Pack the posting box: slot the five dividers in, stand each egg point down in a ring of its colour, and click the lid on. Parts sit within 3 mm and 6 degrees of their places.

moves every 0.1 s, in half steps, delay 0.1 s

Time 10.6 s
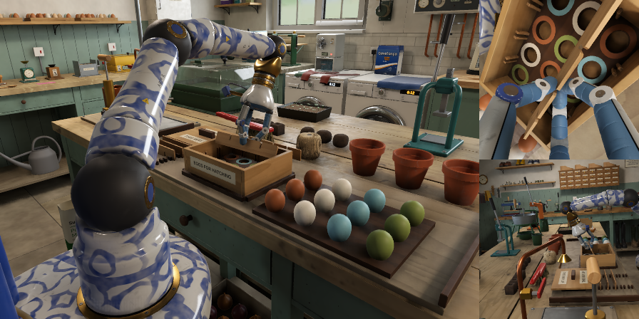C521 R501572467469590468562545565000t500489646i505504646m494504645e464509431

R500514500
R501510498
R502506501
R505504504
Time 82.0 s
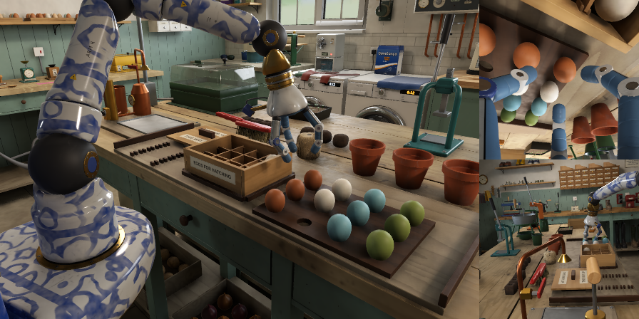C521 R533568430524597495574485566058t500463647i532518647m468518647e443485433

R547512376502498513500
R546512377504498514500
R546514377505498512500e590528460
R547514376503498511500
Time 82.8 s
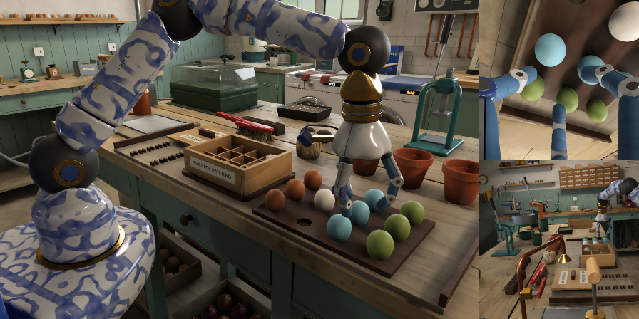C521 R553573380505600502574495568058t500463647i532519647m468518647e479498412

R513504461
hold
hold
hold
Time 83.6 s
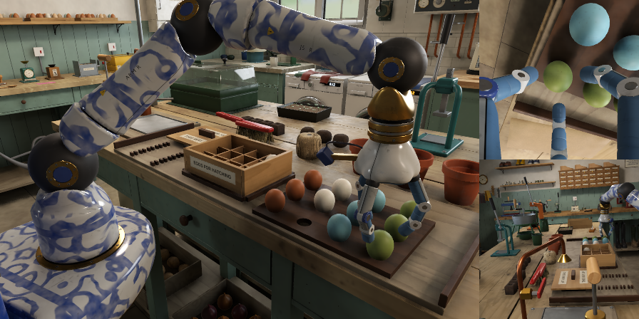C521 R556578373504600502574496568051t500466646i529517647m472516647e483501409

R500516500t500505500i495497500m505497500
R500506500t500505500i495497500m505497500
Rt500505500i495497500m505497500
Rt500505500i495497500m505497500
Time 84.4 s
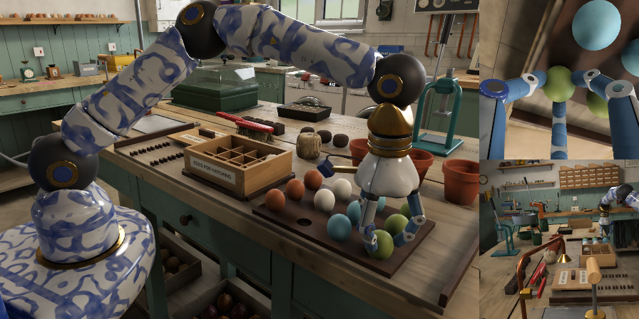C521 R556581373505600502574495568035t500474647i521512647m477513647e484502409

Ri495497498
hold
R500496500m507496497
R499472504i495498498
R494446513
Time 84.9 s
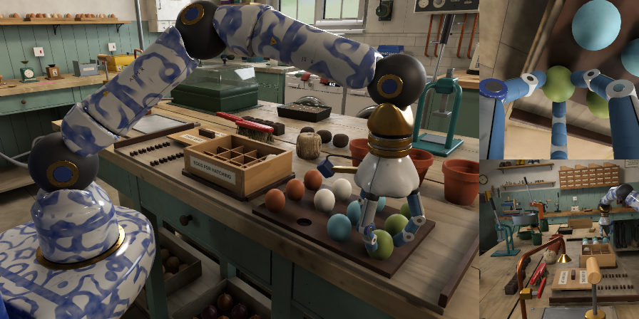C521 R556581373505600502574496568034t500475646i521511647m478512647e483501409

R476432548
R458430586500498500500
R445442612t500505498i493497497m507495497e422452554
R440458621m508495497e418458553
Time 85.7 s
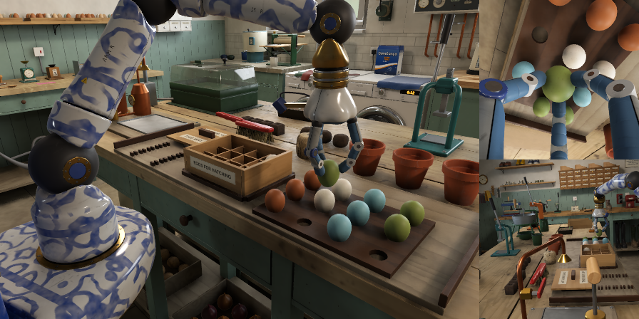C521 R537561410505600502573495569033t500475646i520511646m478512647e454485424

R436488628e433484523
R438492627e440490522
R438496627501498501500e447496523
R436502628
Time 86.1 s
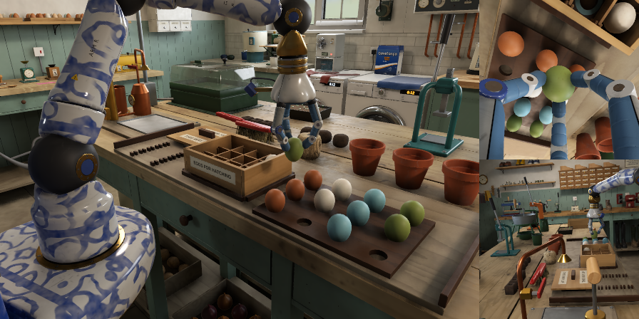C521 R524559436504600502572496569033t500475646i520511646m478512647e440483429

R439516625
R441530617501498501500
R456544585
R473550551
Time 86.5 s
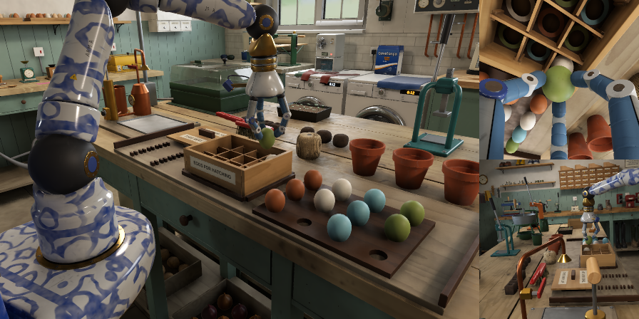C521 R511563461504600502571496570033t500475646i520512646m478512647e433485436

R490534523501500501500
hold
Ri494498498m507495497
Rt500504499i495499499m506495498
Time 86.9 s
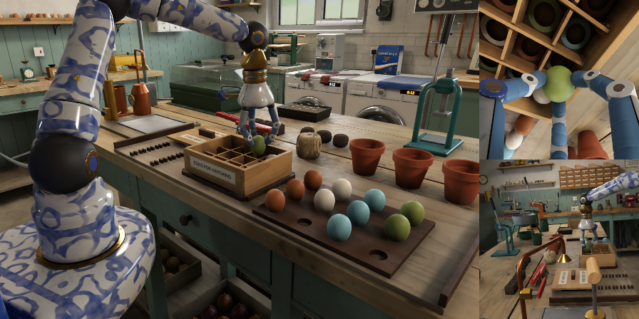C521 R509569466503600502571496570033t500475646i520512646m478512647e433486438

R500502500501500501500
R496518502i495498498
R493534502502500504500e504510514
R493536502
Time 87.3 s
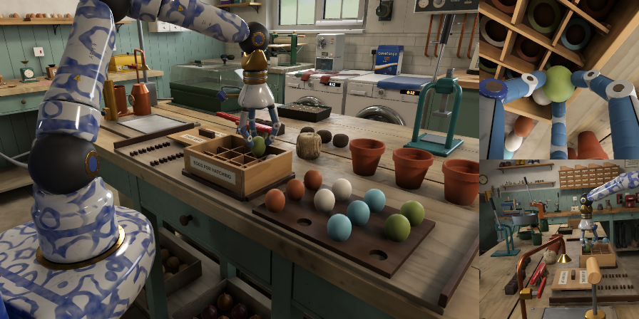C521 R508572466502600503571496570034t500474646i520512647m478512647e434487439

R499528501
R500514500
hold
hold
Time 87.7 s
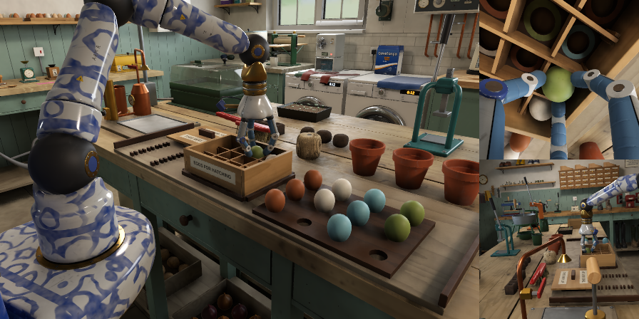C521 R508577466501600503571497570034t500474647i520512646m478512647e434488440

hold
Rt500502499i498499499m504498498
R500500500t500501500i499500500m501500500
Rt500499500i501500500m499500500
Rt500498500i501501500m498501500
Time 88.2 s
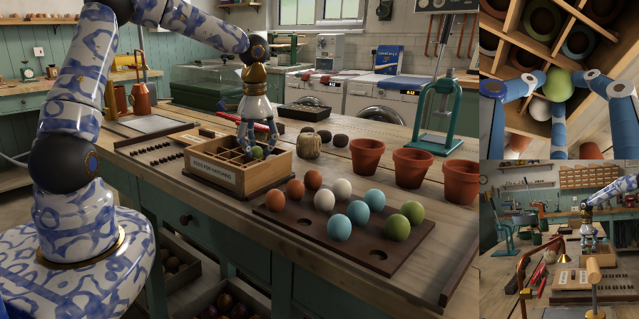C521 R508577466501600503571497570035t500474647i521512647m477512648e434488440

Ri501501500
Ri502501500m498501500
Rt500501500i502501500m499501500
Rt500501500
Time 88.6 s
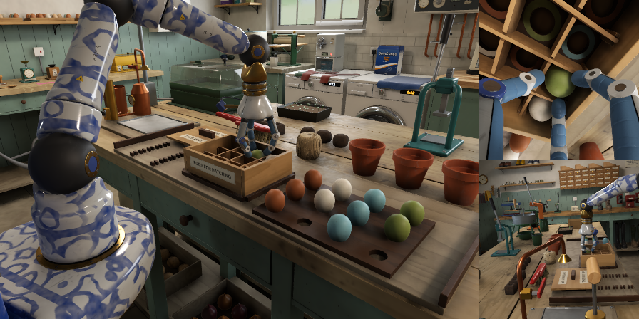C521 R508577466501600503571497570038t500472647i522513647m475513647e434488440

R500492500
R500478500
R500468500m501500499
R500466500
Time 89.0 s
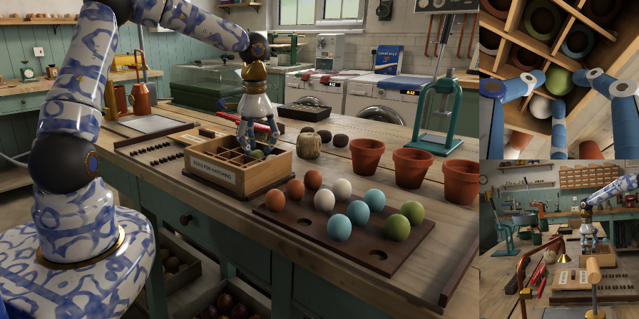C521 R508574466501600503571497570039t500473647i523513647m475514647e434487439

R500474500
hold
hold
hold
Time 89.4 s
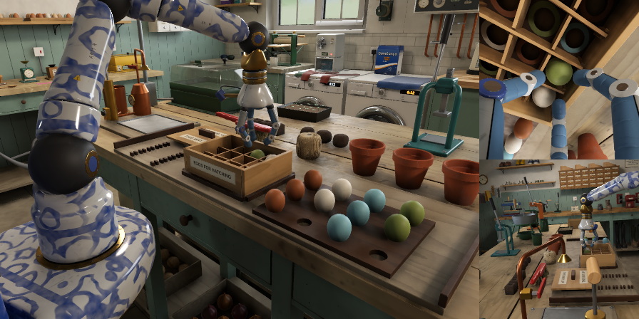C521 R508570466501600503571497570038t500473647i523513647m476513646e434486438

R517504520
R532508539
R537518546
R530524535
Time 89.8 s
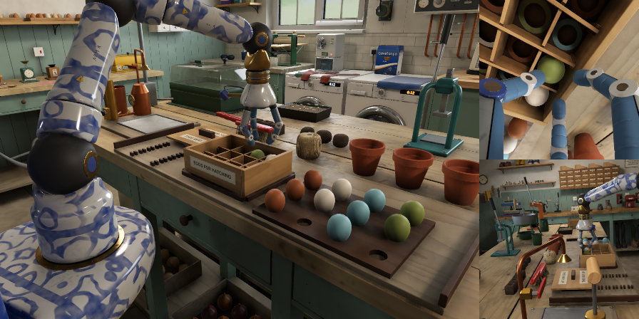C521 R512571471501600503571497570038t500473647i523513647m476513646e438491443

R518520519
R507512507
R499506499
R498506496
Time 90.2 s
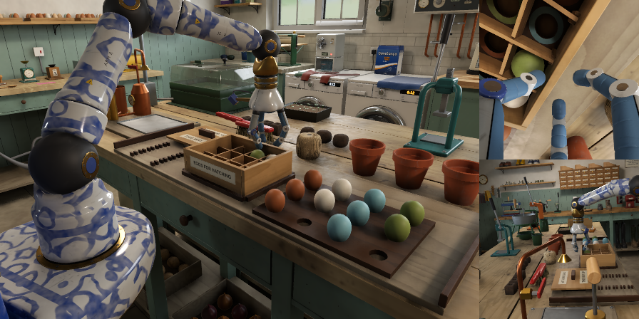C521 R515574475501600503571497570038t500473647i523513647m476513646e441494445

R497504495
R497500492t500499500e493500502
R497498492
R498498493t500497501
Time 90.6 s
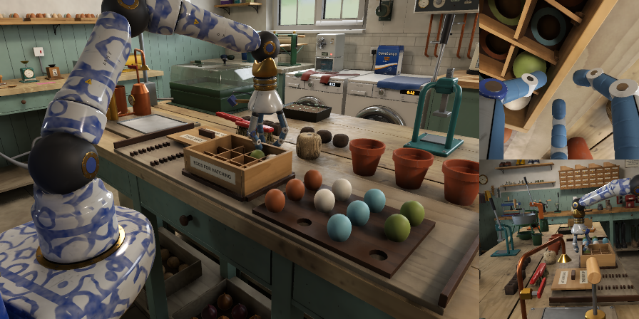C521 R514575474501600503571497570037t500475646i523513647m476513646e440493445

R500500497
R500500503t500496501
R500498506
R502494504t500496501
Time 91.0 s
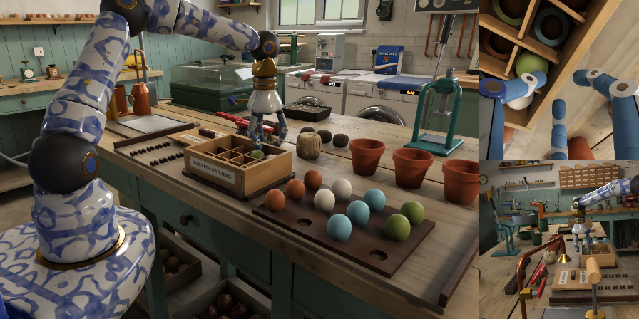C521 R514574474501600503571497570038t500473646i523513647m476513646e440493445

R500488500
R496480496t500501500
R490478491
R487482488
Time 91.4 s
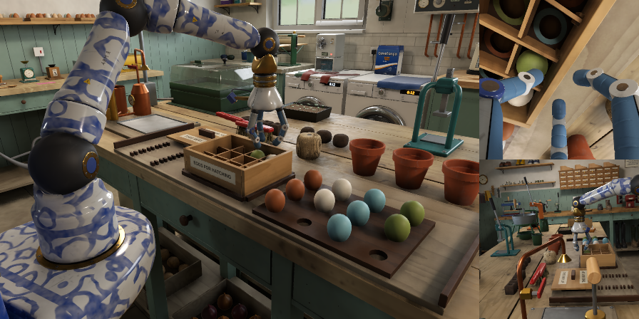C521 R514572473501600503571497570039t500471647i523513647m476513646e439492444

R491490492t500501500
hold
hold
hold
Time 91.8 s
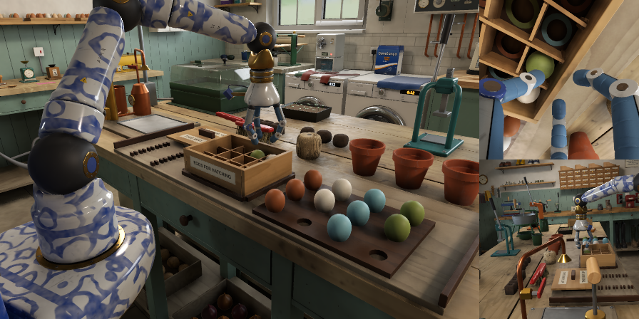C521 R512570472501600503571497570038t500473647i523513647m476513646e438491443

hold
hold
R509490475t500499500i502501500m499501500
R518482447t500493500i506504500m494504500
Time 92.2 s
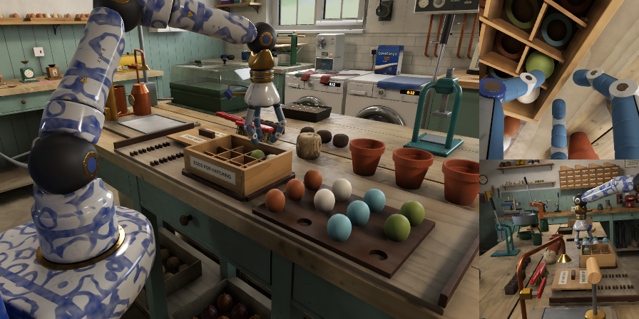C521 R513569471501600503571497570039t500473647i524514647m476514646e438490442

R529484413t500490500i508505500m492505500
R537494393
R540502383499500499500e522486469
R539504382t500499500e525490472
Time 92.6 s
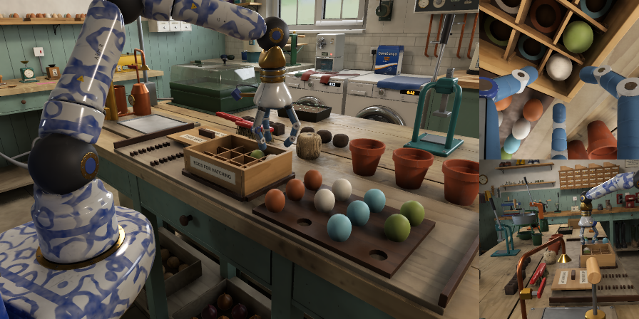C521 R520568450501600504571496570057t500463647i531518647m469518646e442486435

R539506382497500497500e530492473
R540508380e535496473
R540510383
R539512385499500499500
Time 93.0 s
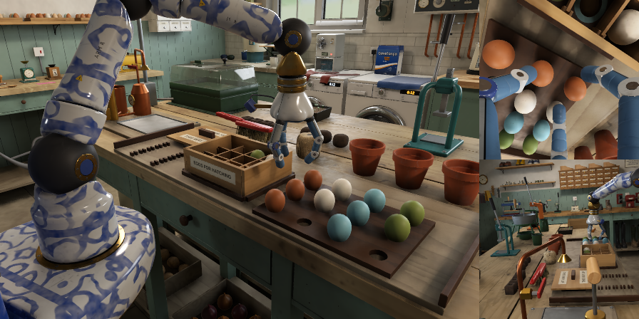C521 R529569426503600503571496570058t500463647i532518647m468518646e449485429

R539512382
R539510382
R539510385497500497500
R538512389e554520473
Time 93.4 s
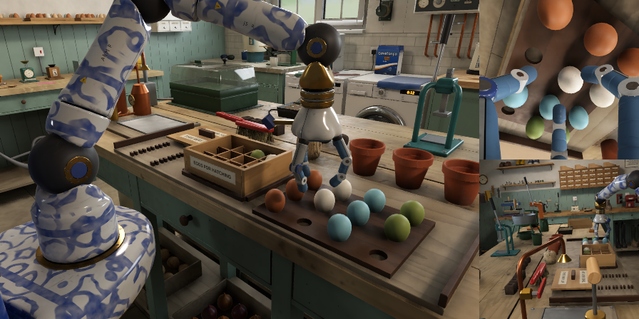C521 R537572401503600503571496571058t500463647i532518647m468518646e461487421

R530510406e547520475
R522508434e534514480
R509504465e516506488
R502502489e504502498
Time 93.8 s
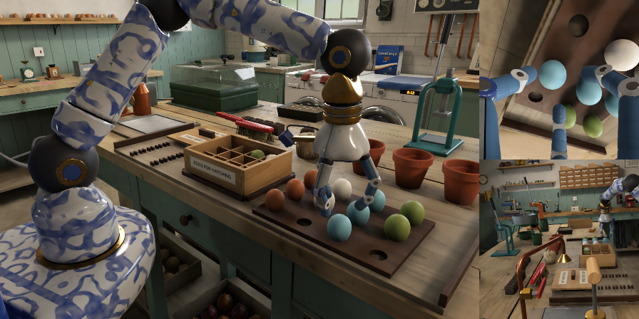C521 R542574387504600502571496571058t500463647i532518647m468518646e468490417

hold
R501498501
hold
R500502500t500503500i497498500m502499500
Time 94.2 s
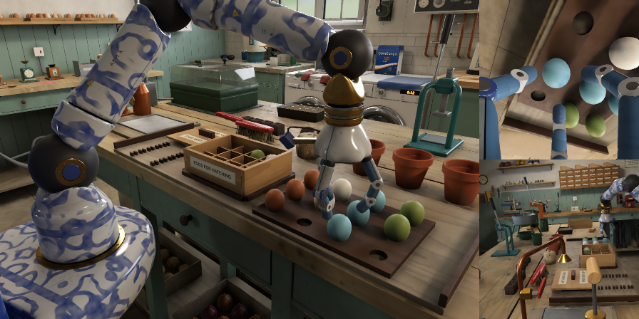C521 R542574387504600502571496571058t500463647i532518647m468518646e468491417

R500516497t500505500i495497500m504498500
R503532494t500505500
R503538494t500505500i495497500m504498500
R500534497t500505500i495497500m504497500
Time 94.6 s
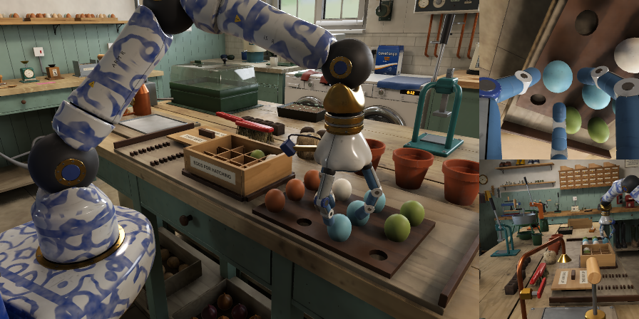C521 R543579386504600502571496571047t500469647i527516647m472516646e470492417

R500520500t500505500i495497500m504497500
Rt500505500i495497500m504498500
Rt500505500i495497500m504498500
Rt500501500i495497500m504498500
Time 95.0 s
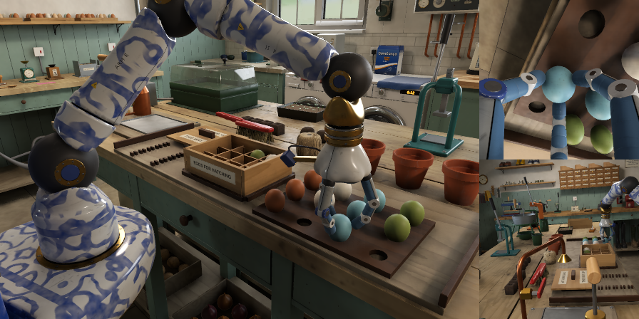C521 R543582386504600502571496571035t500474647i521512647m477514647e471493417

Rt500501500i499499500m501500500
Rt500505498i495497497m504497498
Rt500508497i492496496m507496497
hold
Rt500506498i493496497
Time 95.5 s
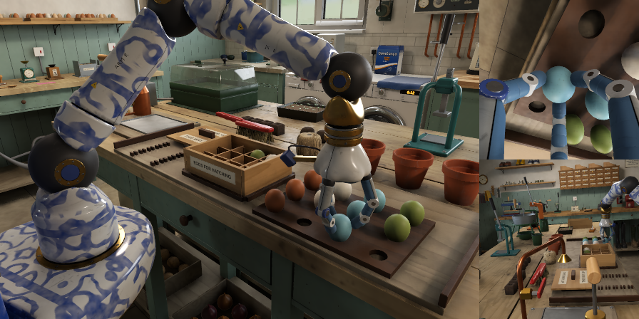C521 R543582386504600502571496571033t500475647i520511646m477513646e471493417

hold
R500494500
R499472501
R496448510
R481432542
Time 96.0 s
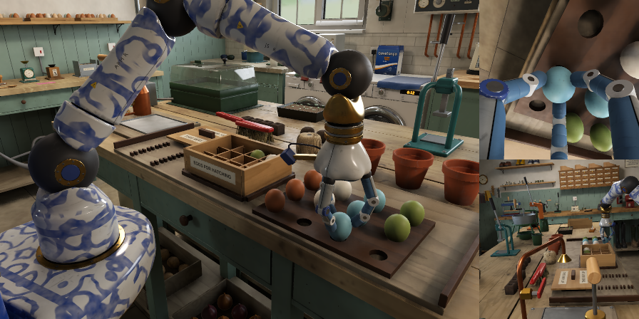C521 R543578386505600502571495571033t500475646i520511646m477513646e469491417

R465428578e432466522
R452440602e421466528
R447456613e419470524
R444470619e423474520
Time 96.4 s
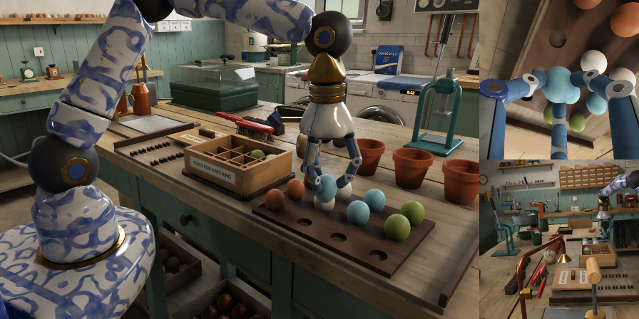C521 R535565402505600502571495571033t500475646i520511646m477513646e453484422

R442478622e429480517
R442484622e436486515
R442488622e444490514
R442492622501500501500e453496517
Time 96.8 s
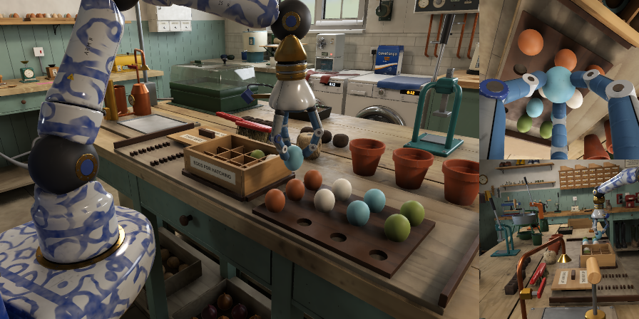C521 R522561427504600501571496571033t500475646i520511646m477513646e439480425

R442496625e457500521
R442500622e463506526
R443504621501500501500e466510532
R443514621e471516538
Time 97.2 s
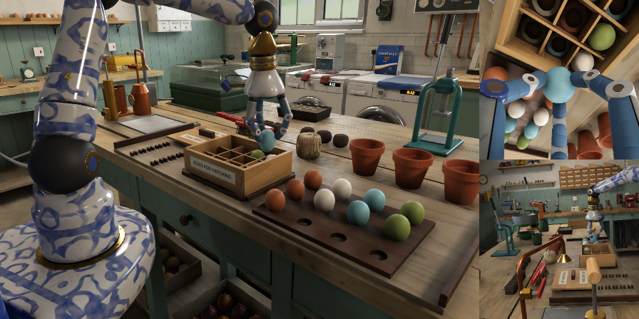C521 R510560452504600501571496570033t500475646i520511646m477513646e431481430

R447526613e475522542
R459538584e485522538
R475544552503500503500e493518529
R490530523
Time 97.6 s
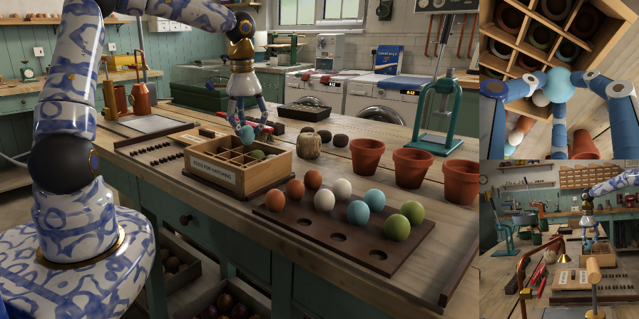C521 R500566473504600501571497570033t500475646i520511646m477513646e427486438

hold
hold
hold
Ri493497497m507495497
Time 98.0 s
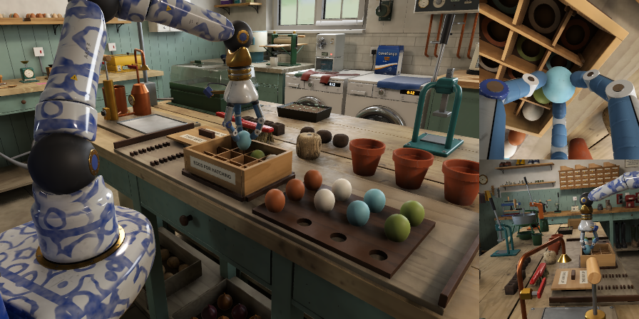C521 R499569475503600502571496570033t500475646i520511646m477513646e427486439

hold
R500510497
R500528497499500501500t500504499i494498498m506496498
R499538499i496498499m505497498
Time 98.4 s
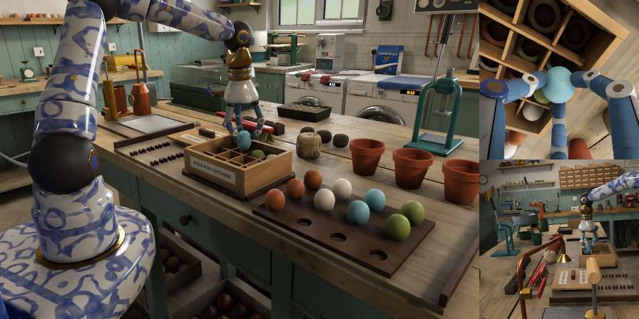C521 R499570474503600502571496570033t500475647i520512646m477513646e428487440

R499536499
R499524499i495498498
hold
hold
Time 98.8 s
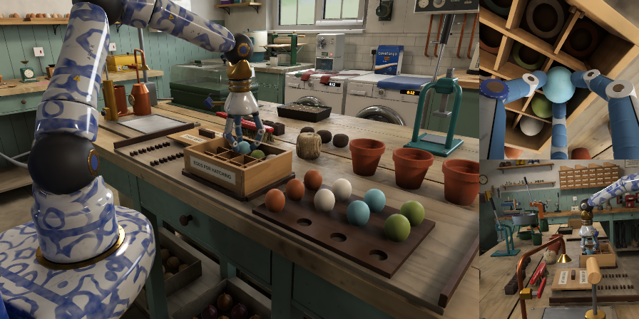C521 R499577474502600502571497570034t500475647i520512647m477513646e428488441

hold
Rt500502499i498499499m502498499
Rt500501500i500500501m501500500
Rt500499500i501500500m499500500
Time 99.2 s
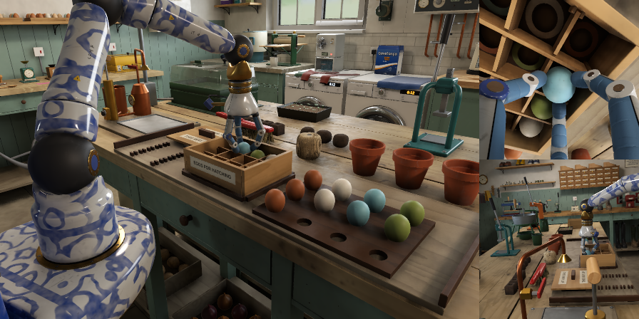C521 R499577474502600502571497570035t500475647i521512647m477514647e428488441

Rt500498500i501501500m499501500
Ri501501499
Ri502501500
Ri502501500m501499500
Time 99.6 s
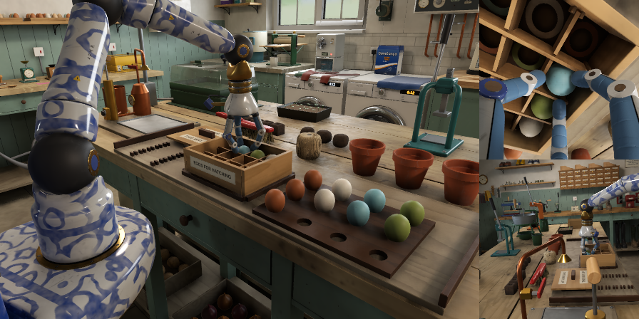C521 R499577474502600502571497570038t500473647i522513647m476514647e428488441

Rm501499500
R500492500
R500478500
R500468500
